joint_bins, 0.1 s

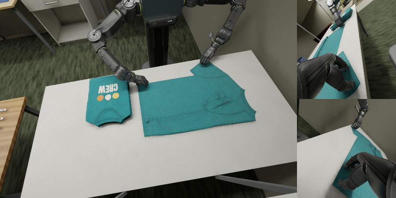R joints 73 57 -84 89 115 -64 -68, 505 -224 19, 0 0 -100, 0 100 0, 34, tips 13 16 105, 18 63 105, 3 63 105, -10 63 102, -23 65 92. L joints 77 84 -97 124 94 -40 -26, 397 258 19, 0 0 -100, -51 86 0, 34, tips 13 -16 104, 17 -62 105, 3 -63 105, -10 -63 102, -24 -64 92. Torso joints 635. Base. Camera 1032 -193 815, -45 0 -89, 15 98 -8

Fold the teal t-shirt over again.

128 128 128 128 128 128 128 110 128 128 128 128 128 128 128 128 128 128 128 128 128 128 128 128 128 128 129 128 128 128 109 128 128 128 128 128 128 128 128 128 128 128 128 128 128 128 128 128 128 128
